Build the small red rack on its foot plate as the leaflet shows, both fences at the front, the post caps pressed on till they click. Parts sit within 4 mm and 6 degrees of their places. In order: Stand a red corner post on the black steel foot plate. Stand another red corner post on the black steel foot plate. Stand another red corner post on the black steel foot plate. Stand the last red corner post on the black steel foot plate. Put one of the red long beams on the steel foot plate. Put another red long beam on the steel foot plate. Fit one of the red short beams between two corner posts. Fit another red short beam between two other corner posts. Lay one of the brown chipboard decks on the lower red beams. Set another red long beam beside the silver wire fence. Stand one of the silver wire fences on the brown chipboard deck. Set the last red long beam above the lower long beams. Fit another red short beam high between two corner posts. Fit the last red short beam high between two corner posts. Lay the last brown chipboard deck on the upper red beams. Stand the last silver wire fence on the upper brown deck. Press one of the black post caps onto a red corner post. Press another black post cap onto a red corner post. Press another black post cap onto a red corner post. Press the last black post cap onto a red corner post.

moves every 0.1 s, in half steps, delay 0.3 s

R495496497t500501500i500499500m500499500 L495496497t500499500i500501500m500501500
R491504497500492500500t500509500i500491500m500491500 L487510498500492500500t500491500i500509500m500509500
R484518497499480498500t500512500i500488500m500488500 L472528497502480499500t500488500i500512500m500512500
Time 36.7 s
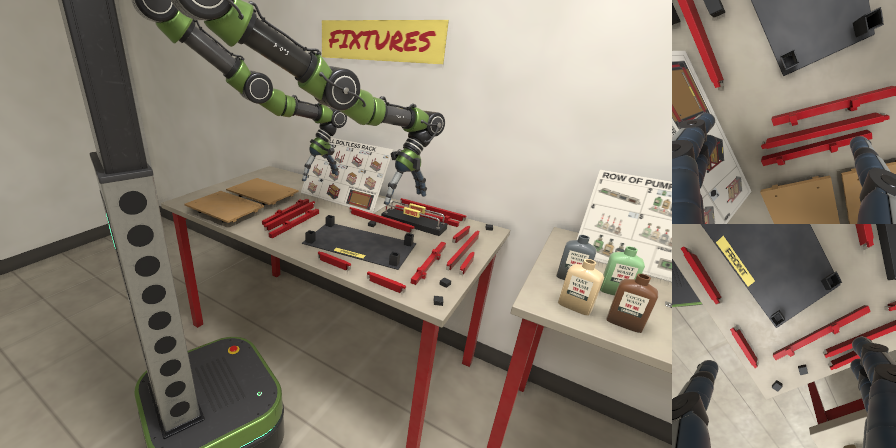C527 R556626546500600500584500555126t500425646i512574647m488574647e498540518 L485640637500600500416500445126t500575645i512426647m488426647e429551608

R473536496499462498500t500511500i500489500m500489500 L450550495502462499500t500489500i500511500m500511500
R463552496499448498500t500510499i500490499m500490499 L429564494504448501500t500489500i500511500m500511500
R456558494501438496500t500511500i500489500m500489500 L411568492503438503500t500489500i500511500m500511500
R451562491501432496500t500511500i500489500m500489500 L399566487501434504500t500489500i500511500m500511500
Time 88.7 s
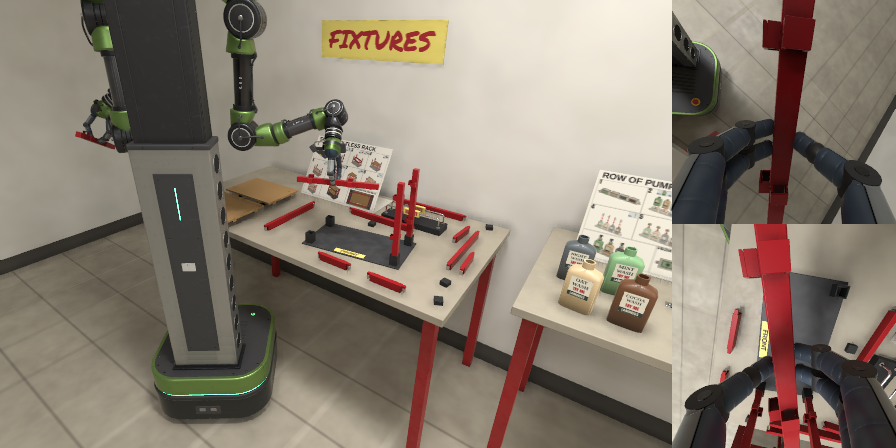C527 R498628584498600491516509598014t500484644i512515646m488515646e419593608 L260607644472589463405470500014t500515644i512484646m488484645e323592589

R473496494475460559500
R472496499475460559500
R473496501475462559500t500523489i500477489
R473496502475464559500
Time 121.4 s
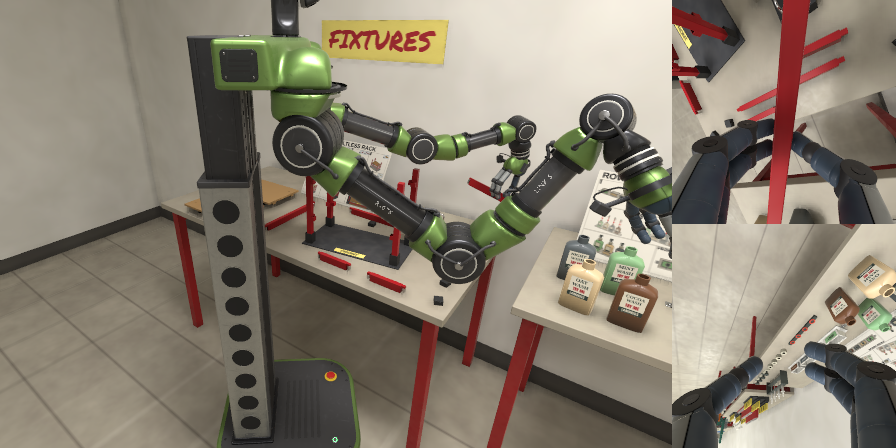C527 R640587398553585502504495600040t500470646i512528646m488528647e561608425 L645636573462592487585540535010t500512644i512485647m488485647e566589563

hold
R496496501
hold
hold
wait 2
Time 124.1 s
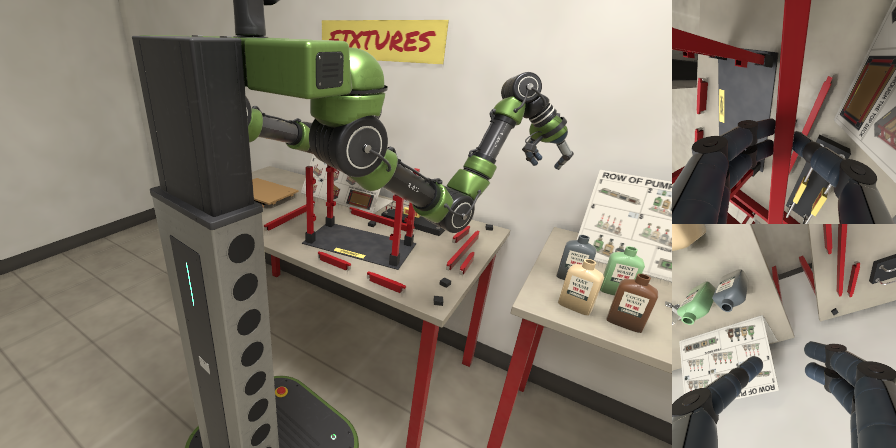C527 R644587522535585540430495572040t500470646i512528646m488528647e570608484 L521636646484592463532540586010t500512645i512486646m488486646e473589581

B490488546
B492490538
B493493529
B495495520
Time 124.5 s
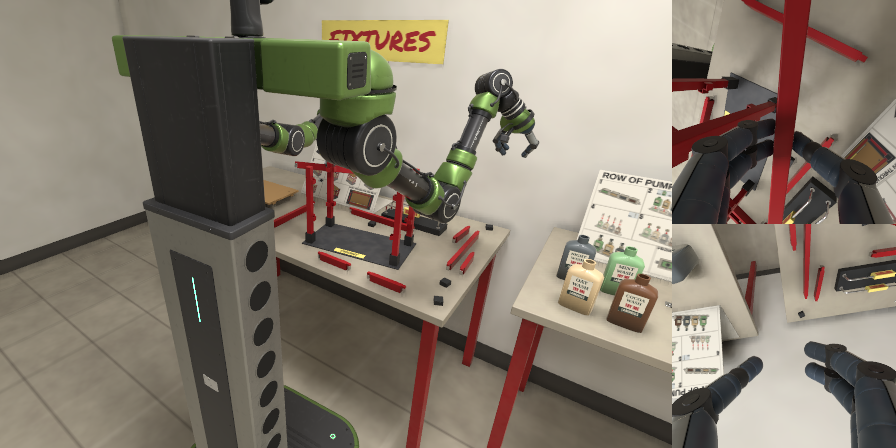C527 R633587546528585545419495559040t500470646i512528646m488528647e566608495 L490636647490592461518540590010t500512645i512486646m488486646e454589576

B497497511
hold
hold
hold
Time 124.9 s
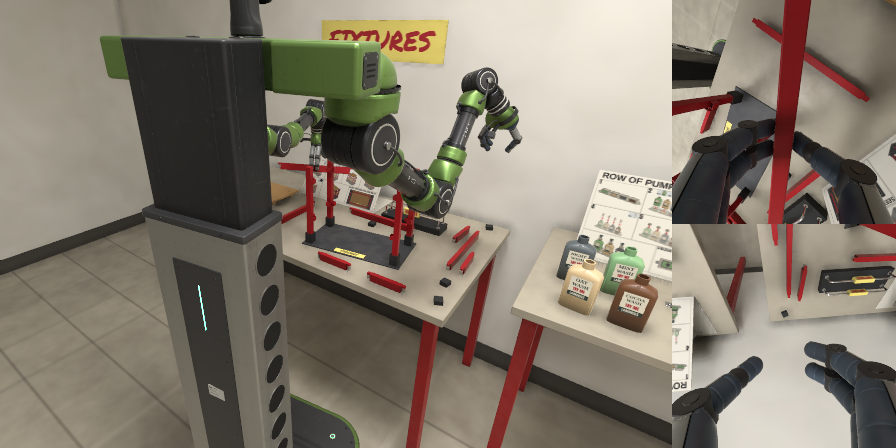C527 R627587554525585547416495554040t500470646i512528646m488528647e564608500 L478636646493592461512540591010t500512645i512486646m488486646e447589572

hold
hold
R497526503496500501500 L527498487504504501500
R495558510493502504500 L561500480507508502500t500477489i500525487m500524487
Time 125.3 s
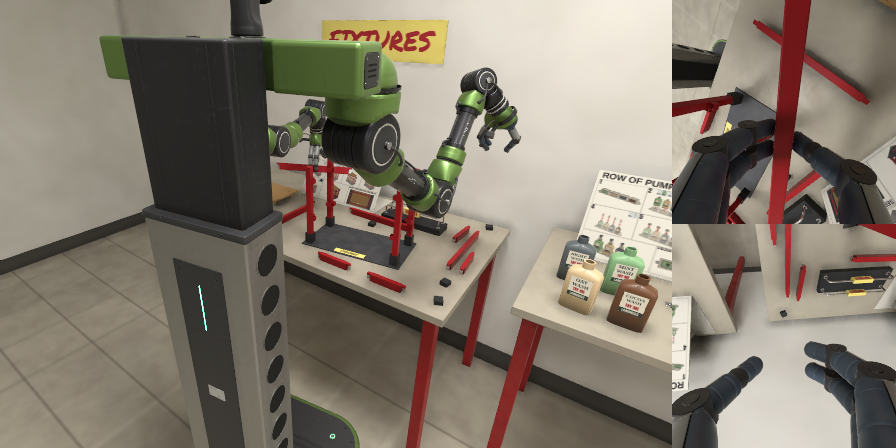C527 R627587554525585547416495554040t500470646i512528646m488528647e564608500 L479636646493592461512540591010t500512645i512486646m488486646e447589572

R492598520488502508500 L603502466511514503500
R492624526484502509500 L629504457515518501500
R490642527483504512500 L644506446517520501500
R488648527480504511500 L648506438521520499500
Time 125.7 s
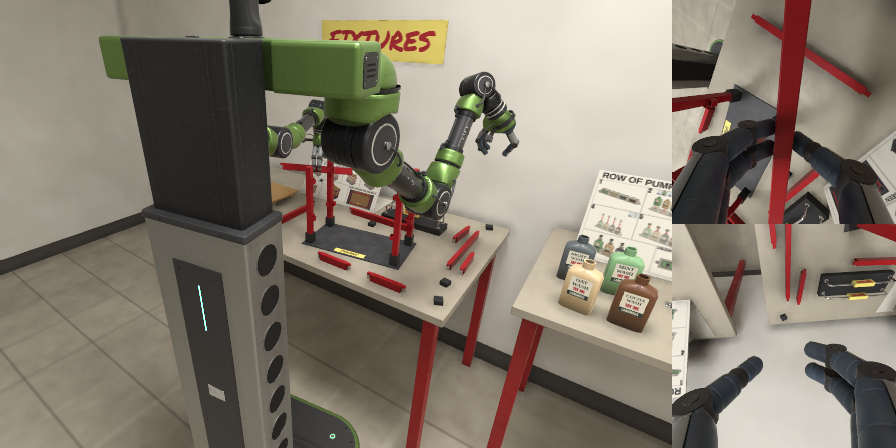C527 R626594556523587544416495554040t500470646i512528646m488528647e562611499 L486636644491593464515537592010t500513645i512486646m488486646e451589570

R486652528480504511500 L646508431520520498500
R486654528480502511500 L639512424522522497500
R484656527482502510500 L629520419525522492500
R483658525482502510500 L617528415525522487500
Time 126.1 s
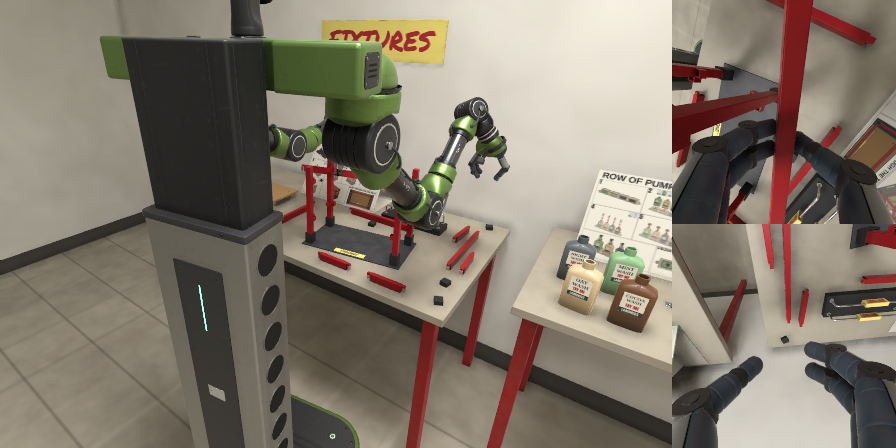C527 R625618560518592534418495556040t500470646i512528646m488528647e556617497 L510638635487596475525528593010t500513645i512486646m488486646e463591563

R482658523484502509500 L599538410525520481500
R482658521484502509500 L579546408525520479500
R482654516487502506500 L551558407522518478500
R485646511491500505500 L525564410517514482500
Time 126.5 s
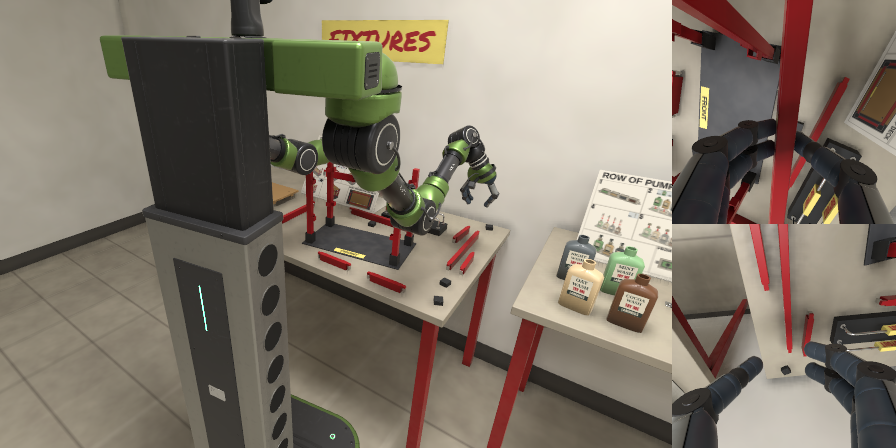C527 R623644565513596524418496558040t500470646i512528646m488528647e552620497 L530642623490599490537513592010t500513645i512486646m488486646e470601551

R489620506494500502500 L503560425511508488500
R492586503 L490550444
R496550499 L489532466
hold
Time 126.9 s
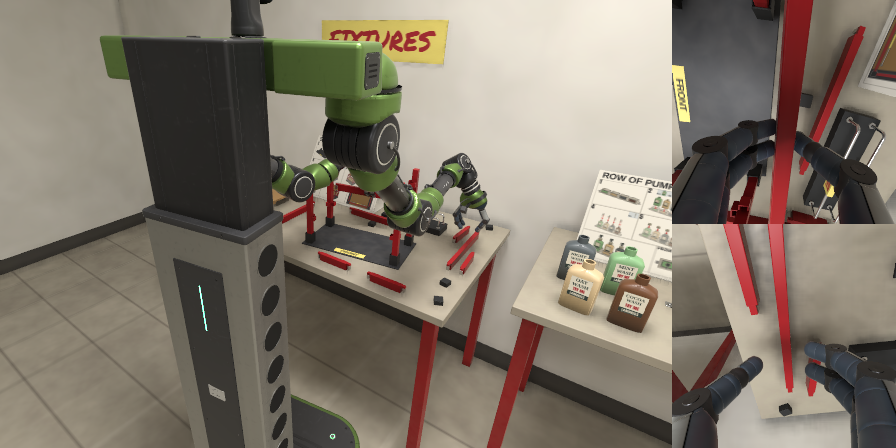C527 R621668567509598518419497558040t500470646i512528646m488528647e551621497 L537652609500600501546499589010t500513645i512486646m488486646e466618537

hold
hold
hold
hold
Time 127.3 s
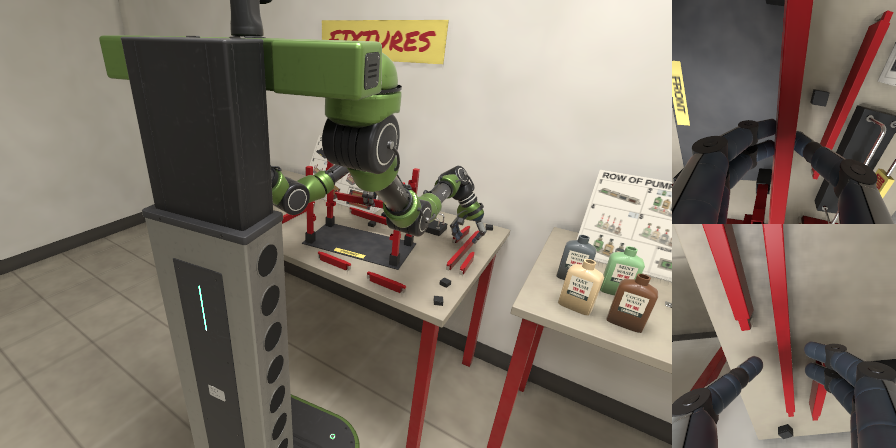C527 R621675567509598518419497558040t500470646i512528646m488528647e551621497 L536657605501600502546498589010t500513645i512486646m488486646e463622534

hold
hold
R496496499 L496494499
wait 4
L495500497506504498500
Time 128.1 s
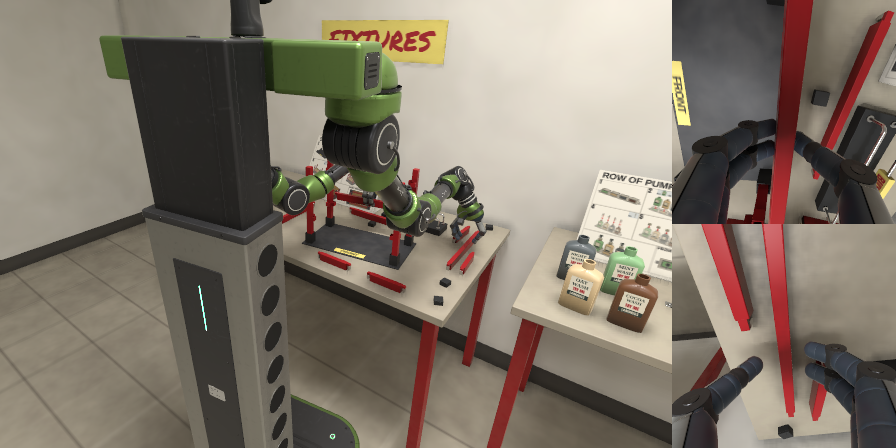C527 R621675567509598518419497558040t500470646i512528646m488528647e550621497 L536656605501600502546498589010t500513645i512486646m488486646e463622534

L491502497511506496500
L489502493511508496500
L490500489506508498500
L491498486502508499500
L495498485500508500500
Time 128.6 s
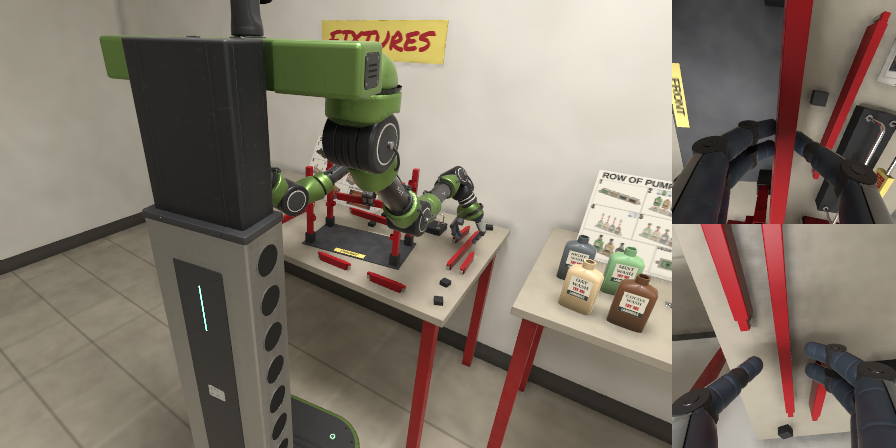C527 R621675567509598518419497558040t500470646i512528646m488528647e550621497 L535657605502600505548495588010t500513645i512486646m488486646e461625532

L500498487500506500500
L503496489
L501496489
L499496490500498500500
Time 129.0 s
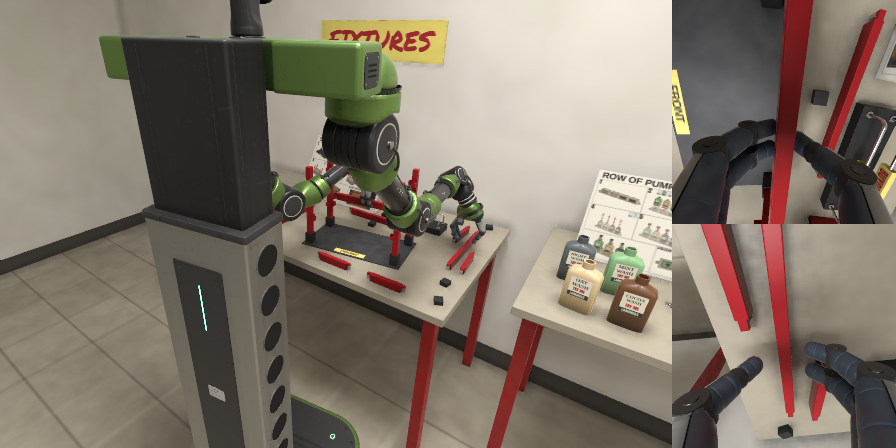C527 R620675567509598518419497558040t500470646i512528646m488528647e550621497 L535657603502600507552493585010t500513645i512486646m488486646e460626531

L494498489500494500500
L492498488501490502500
L491500486501490502500
L493500485503490501500
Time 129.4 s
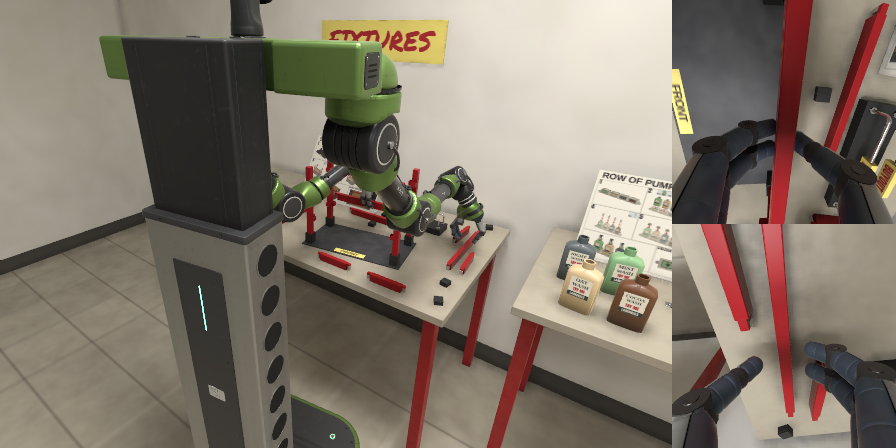C527 R621675567509598518419497558040t500470646i512528646m488528647e550621497 L535657602502600507552493585010t500513645i512486646m488486646e460627530

L492506490503494503500
L494508494504496505500
L496512499
L494512502501500502500
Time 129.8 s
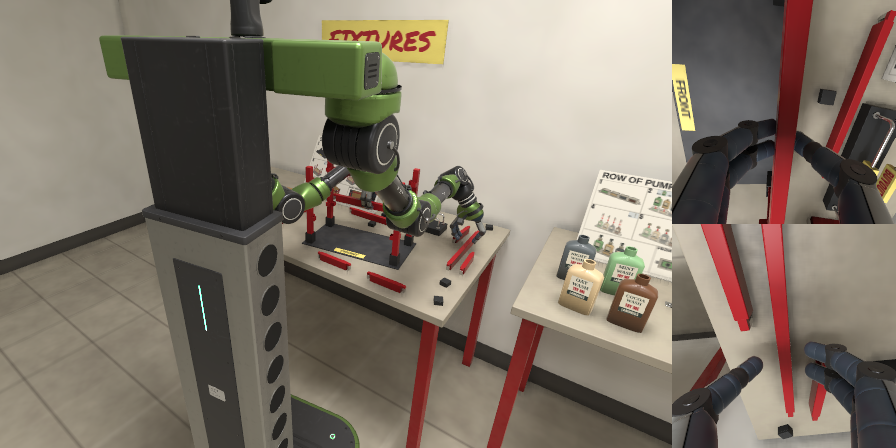C527 R620675567509598518419497558040t500470646i512528646m488528647e550621497 L534657600501600507547493588010t500513645i512486646m488486646e460628528

L494512502499500498500
L494512500
L496512499499500496500
L497512499
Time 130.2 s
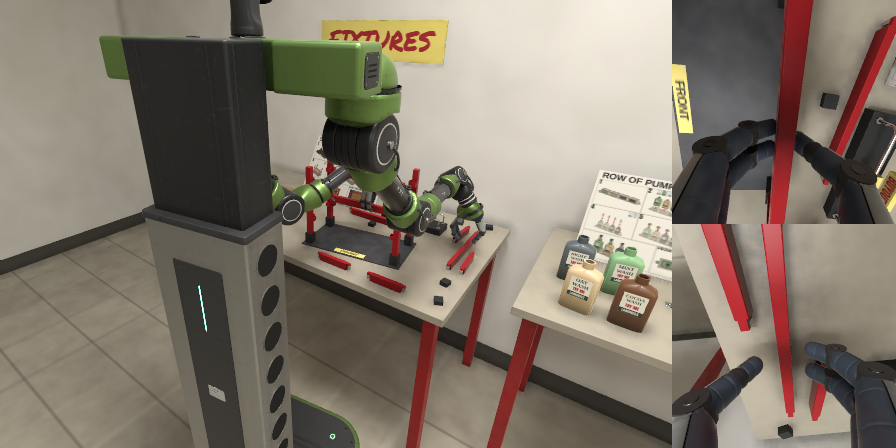C527 R621675567509598518419497558040t500470646i512528646m488528647e550621497 L534659600499600509547493588010t500513645i512486646m488486646e460628528

L497512499499500496500
L497512499
L497510499
L497504499499500498500
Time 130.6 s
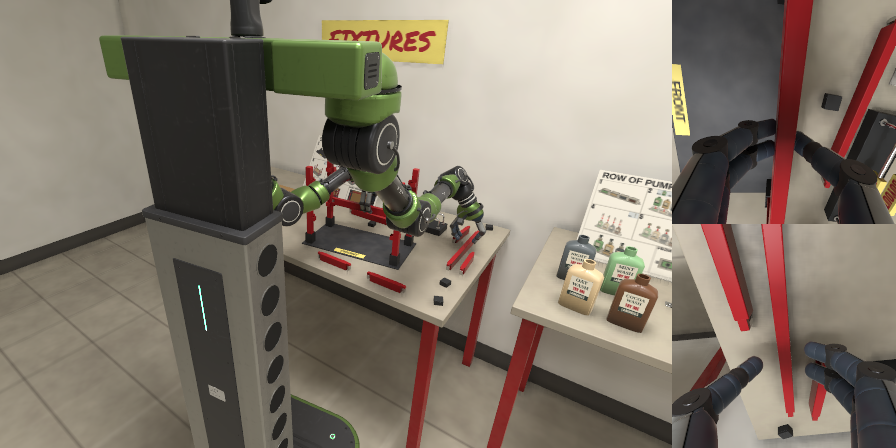C527 R620675567509598518419497558040t500470646i512528646m488528647e550621497 L533662600501600508547493588010t500513645i512486646m488486646e459629528

hold
Lt500476488i500524488m500523489
hold
hold
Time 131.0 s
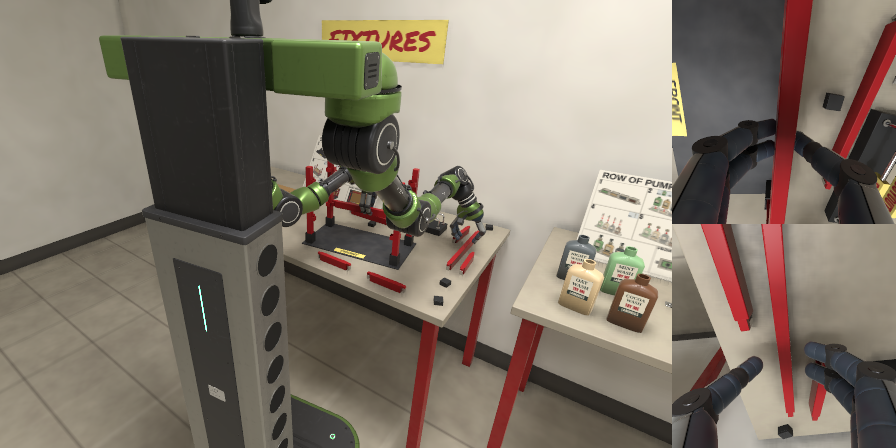C527 R620675567509598518419497558040t500470646i512528646m488528647e550621497 L533663600502600508546492588010t500513645i512486646m488486646e458629527

L497498499
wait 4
L497498499
hold
hold
R496522501t500504500i500497501m500496500 L497500499t500480491i500519491m500519492
R497546503t500506500i500496501m500495500 L497502499t500492497i500508497m500507497
R497562503t500506500i500495500m500495500 Lt500501500i500499500m500499500
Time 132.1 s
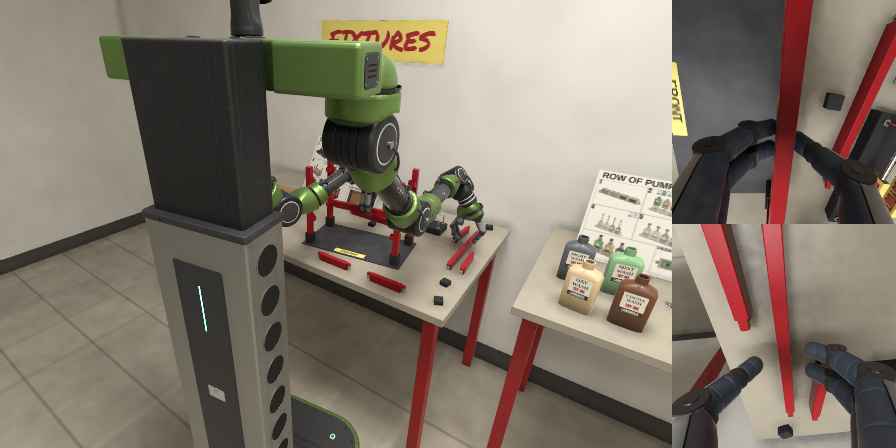C527 R620675567509598518419497558040t500470646i512528646m488528647e550621497 L533663600502600507546493588010t500513645i512486646m488486646e458629528

R498562501t500506500i500494500m500495500 Lt500502500i500498500m500498500
R498542501502500499500t500506500i500494500m500495500 Lt500503500i500497500m500497500
R497522499t500506500i500494500m500495500 Lt500503500i500496500m500496500
Rt500506500i500494500m500495500 Lt500513500i500489500m500489500
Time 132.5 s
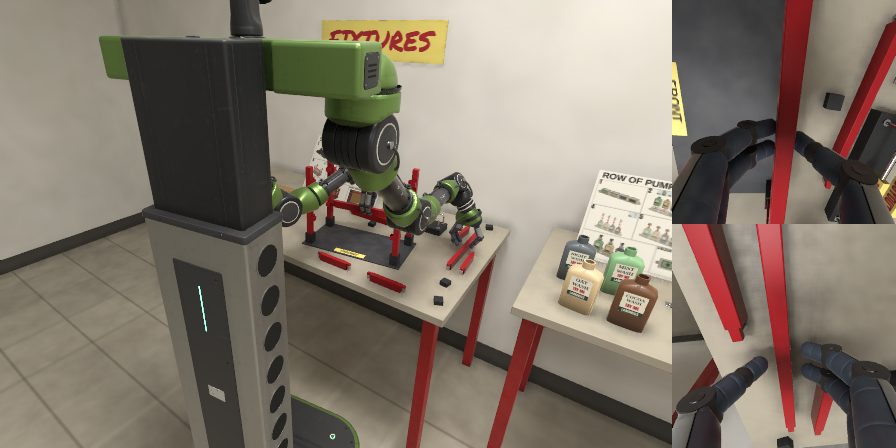C527 R620683568509598517419497558029t500477646i512523647m488522647e551620498 L533663600502600507546493588014t500515646i512484646m488485646e458629527

Rt500506500i500494500m500495500
Rt500506500i500494500m500495500 Li500492500m500492500
Rt500500499i500494500m500495500
Rt500503499i500498499m500499499
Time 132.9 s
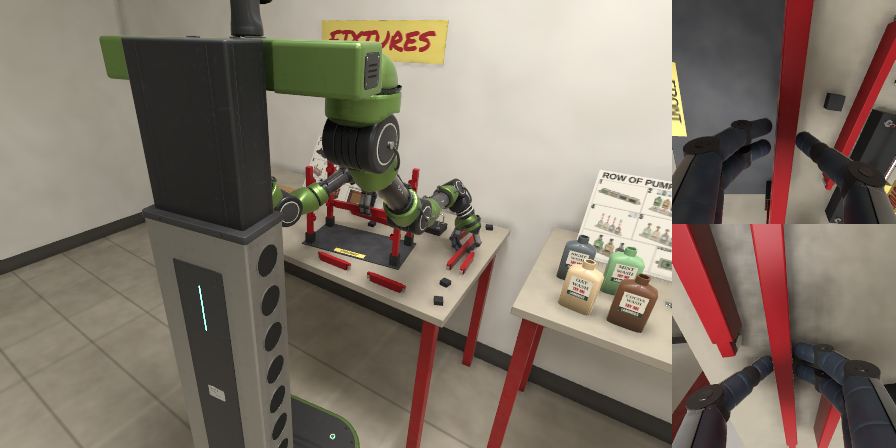C527 R620686568509598518419497558015t500484646i512516647m488517647e551620498 L533663600502600507546493588033t500526646i512476646m488476646e458629527

Rt500513494i500491496m500492496
R497496499t500524488i500484492m500485493
R497488499t500529483i500478489m500479490 L497496499
R497472499t500527485 L497480499
R497450499i500477489m500478490 L496462499
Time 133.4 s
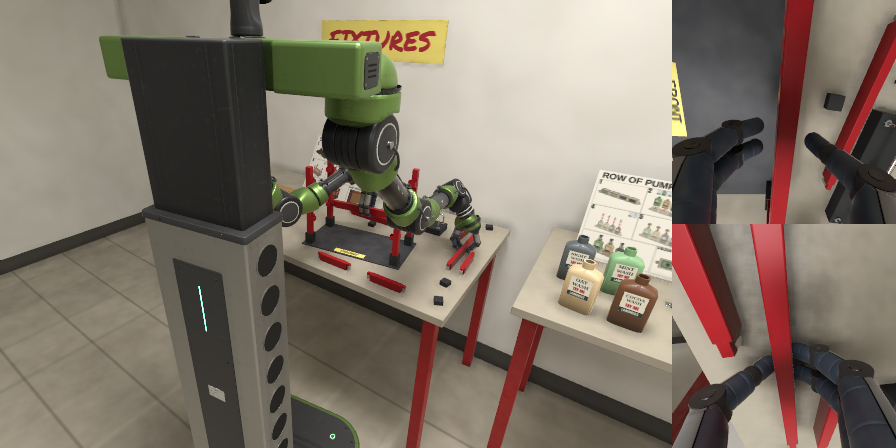C527 R620687568509598518419497558011t500486645i512514647m488514646e551620498 L533663600502600507546493588040t500529646i512472646m488472646e458629527

R497416499 L497432499
R495384497 L494416496
R481360494501494497500 L489424487
R463352491503486495500 L479448473497500499500
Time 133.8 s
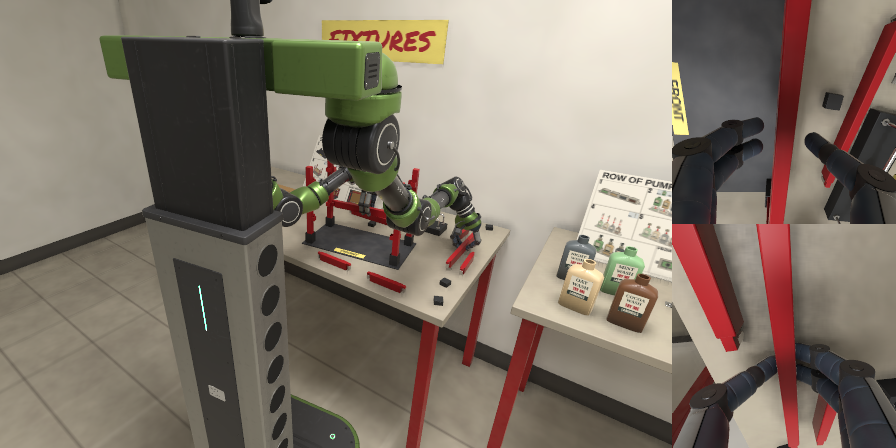C527 R620682568509598518419497558010t500488644i512514647m488514646e550621497 L533660600502600507546493588040t500529646i512472646m488472646e459629528

R444350485503478491500 L468474462
R433352482503472489500 L462490454
R423356477504470486500 L458500449497502499500
R416360475504468486500 L456506443497502499500
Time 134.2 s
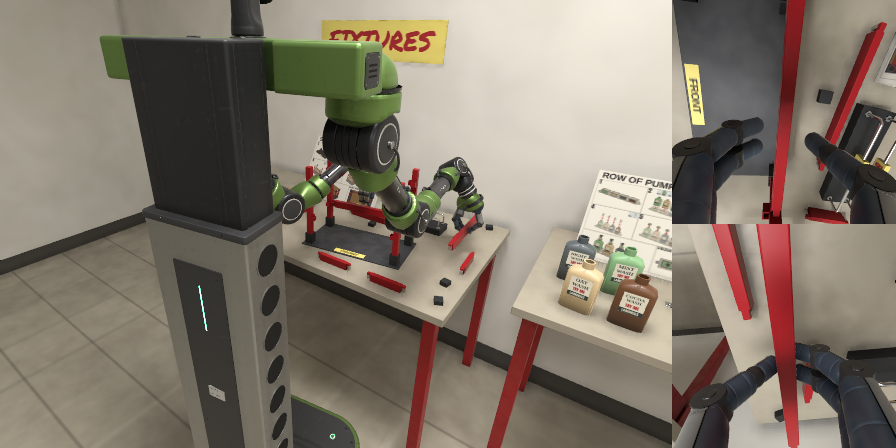C527 R618661567510597520417498555010t500488644i512514647m488514646e548624496 L532649597502600507546493588040t500529646i512472646m488472646e459629528

R411366473506466485500 L455510441497502497500
R405370473505464484500 L453512440
R398376471504462482500t500525487 L450516437497500497500
R391380469504462482500 L449518435
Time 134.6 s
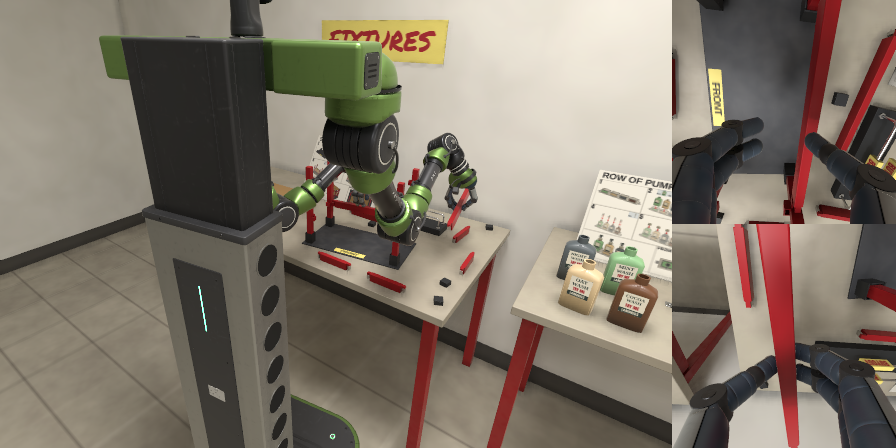C527 R606638564514596524409503541010t500488644i512514647m488514646e542628493 L525649589503600506547493588040t500529646i512472646m488472646e453634522

R384388467504458482500 L446520432497500497500
R377396467504456482500 L445520430497500497500
R369412466502454480500 L442522427497502497500
R360426464500450481500 L441522423495502497500
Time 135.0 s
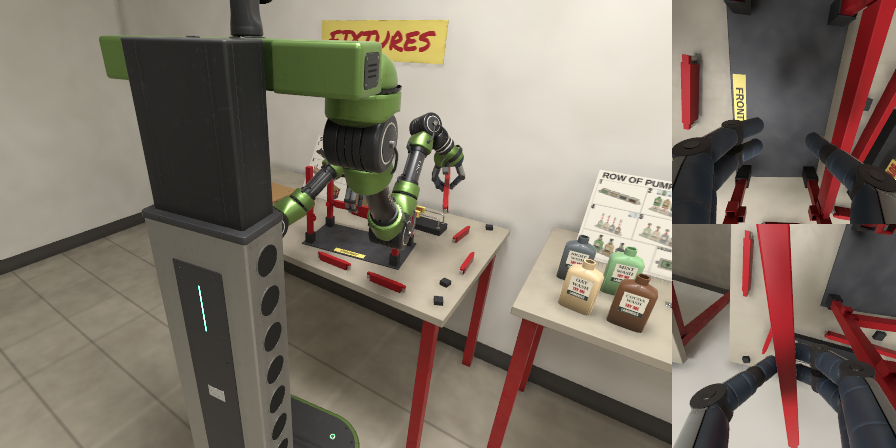C527 R590618560518593531403512521010t500488644i512514647m488514646e535631493 L518652579505600505547494588040t500529646i512472646m488472646e445641515

R353444464496448482500 L438524420495502497500
R349462464495444485500 L437524418495502497500
R346486467492440488500 L434526414495502497500
R346510469489438491500 L431526413495502497500
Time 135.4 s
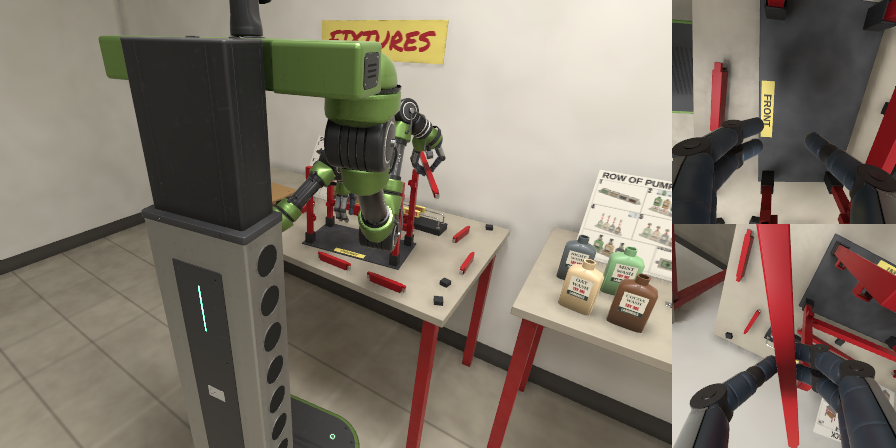C527 R569604555519591537403522496010t500488644i512514647m488514646e527633494 L509656567507600503547494588040t500529646i512472646m488472646e434646506

R354540473485436494500 L430528409494502496500
R366568477481436500500 L430528409
R380594483477438506500 L431526411495502497500
R393612489474440511500 L434524414493502498500
